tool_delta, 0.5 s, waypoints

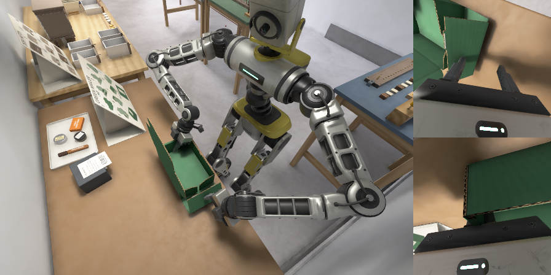R -129 785 551, -38 90 -22, 51 1 -86, 9. L 45 742 254, -40 87 29, 50 47 -73, 72. Base. Camera 806, 2 79 62, 100 -3 0

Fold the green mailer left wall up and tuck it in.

R501502504499497499491 L507441516519476515497 B500500500
